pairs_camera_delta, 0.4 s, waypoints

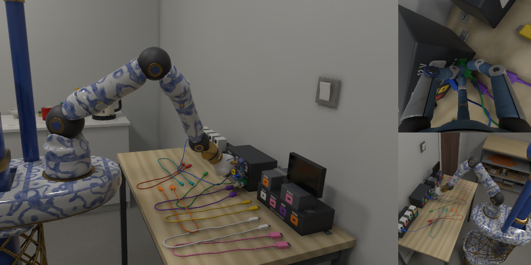R 160 186 1234, 64 61 47, -66 75 -8, 12, tips 0 -8 140, 16 5 145, -17 4 145. Base. Camera 547, 4 -96 -27

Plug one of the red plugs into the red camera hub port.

position x=-12 y=-9 z=-8 grip=+20 thumb thumb_x=+0 thumb_y=-16 thumb_z=+6 index index_x=+6 index_y=+7 index_z=+1 middle middle_x=-4 middle_y=+7 middle_z=+2 | base forward=+0 left=+0 turn_left=+0.0
